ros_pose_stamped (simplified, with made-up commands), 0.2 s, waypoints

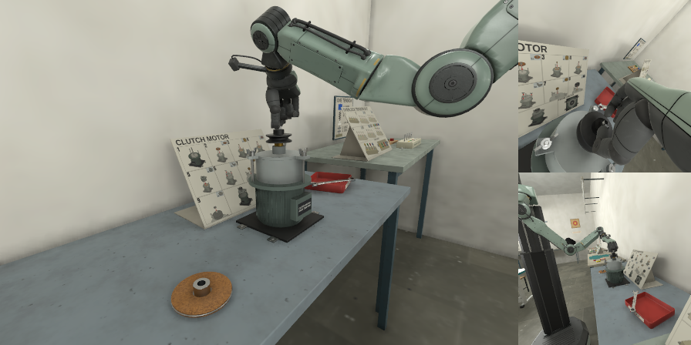R 241 615 288, 10 3 -99, 99 10 10, 10, tips 23 35 129, 24 77 130, 8 52 89, -13 49 80. Base. Camera -434 366 337, 88 42 -24, 42 -91 -4
pose: {position: {x: 0.2406, y: 0.6147, z: 0.2877}, orientation: {x: 0.671, y: 0.740, z: 0.044, w: 0.028}}
gripper: {position: 0.0104}
thumb: {thumb_x: 0.0225, thumb_y: 0.0353, thumb_z: 0.1288}
index: {index_x: 0.0237, index_y: 0.0772, index_z: 0.1305}
middle: {middle_x: 0.0081, middle_y: 0.0524, middle_z: 0.0891}
ring: {ring_x: -0.0133, ring_y: 0.0488, ring_z: 0.0798}
base: {forward: 0.0000, left: 0.0000, turn_left: 0.000}

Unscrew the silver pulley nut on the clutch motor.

pose: {position: {x: 0.2406, y: 0.6137, z: 0.2881}, orientation: {x: 0.692, y: 0.720, z: 0.039, w: 0.037}}
gripper: {position: 0.0109}
thumb: {thumb_x: 0.0225, thumb_y: 0.0354, thumb_z: 0.1288}
index: {index_x: 0.0238, index_y: 0.0779, index_z: 0.1306}
middle: {middle_x: 0.0079, middle_y: 0.0525, middle_z: 0.0889}
ring: {ring_x: -0.0133, ring_y: 0.0488, ring_z: 0.0795}
